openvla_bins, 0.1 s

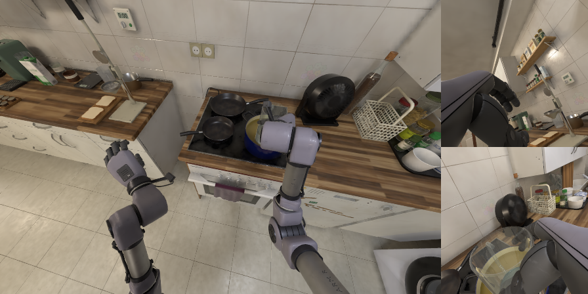R 201 -106 573, -20 -22 96, 97 -21 15, 83, tips 15 -2 125, 25 97 126, 5 94 126, -15 90 123, -37 90 109. L -310 13 509, -44 -34 83, 45 72 53, 41, tips 15 -19 124, 23 -75 125, 5 -75 125, -13 -76 122, -34 -75 110. Base. Head -5 54. Camera 1578, 0 -59 -81

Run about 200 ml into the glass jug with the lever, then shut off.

128 128 128 128 128 128 181 128 128 128 128 128 128 128 128 128 128 129 128 128 128 128 128 128 128 128 128 128 109 128 128 128 128 128 128 128 128 128 128 128 128 128 128 128 128 129 128 128 128
